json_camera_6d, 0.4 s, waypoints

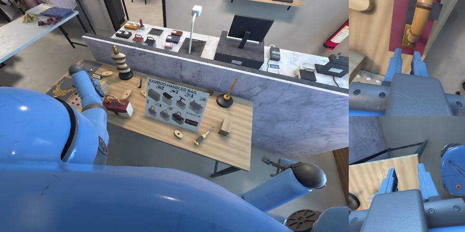R 480 262 605, 26 34 90, -36 90 -24, 39. L -505 -127 879, 7 50 86, -14 86 -49, 20. Base. Head 18 60. Camera 1719, 0 -50 -87
{"right": {"position": [0.480, 0.262, 0.605], "rotation": [0.897, 0.262, -0.357, -0.358, 0.903, -0.237], "gripper": 0.039}, "left": {"position": [-0.505, -0.127, 0.879], "rotation": [0.987, 0.089, -0.135, -0.145, 0.860, -0.490], "gripper": 0.020}, "base": [0.000, 0.000, 0.000], "head": [0.315, 1.048]}

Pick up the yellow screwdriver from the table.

{"right": {"position": [0.480, 0.262, 0.605], "rotation": [0.897, 0.262, -0.357, -0.358, 0.903, -0.237], "gripper": 0.039}, "left": {"position": [-0.512, -0.133, 0.871], "rotation": [0.987, 0.089, -0.135, -0.144, 0.859, -0.491], "gripper": 0.020}, "base": [0.000, 0.000, 0.000], "head": [0.313, 1.047]}
